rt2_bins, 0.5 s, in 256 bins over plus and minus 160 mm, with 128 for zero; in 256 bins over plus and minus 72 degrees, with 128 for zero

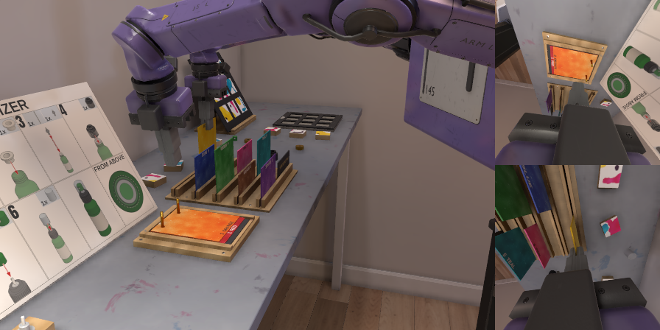R 523 -428 987, 0 1 -100, 91 -42 0, 1. L 594 -35 1028, -13 -27 -96, 91 -42 0, 0. Base. Camera 553 752 1273, -11 -94 -32, -99 11 -1

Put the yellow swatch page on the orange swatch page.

0 117 168 192 117 106 129 254 128 128 128 128 128 128 255 128 128 128
